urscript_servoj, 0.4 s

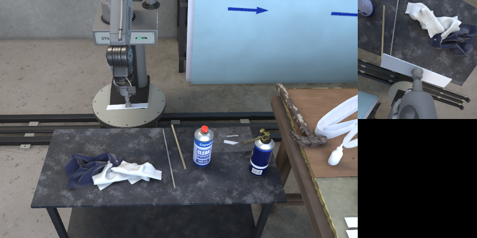R joints -18 48 -15 89 26 33 133, 633 82 776, 21 8 -97, 58 -81 6, 0. Torso joints 410. Base. Camera 1583 216 1630, -72 4 -70, 4 100 2
servoj([-0.3105, 0.8463, -0.2620, 1.5539, 0.4504, 0.5776, 2.3132])
rq_move(255)
set_torso([0.410])
set_base([0.000, 0.000, 0.0000])

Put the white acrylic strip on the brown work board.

servoj([-0.4108, 0.5322, -0.2431, 1.9038, 0.4905, 0.3838, 2.3122])
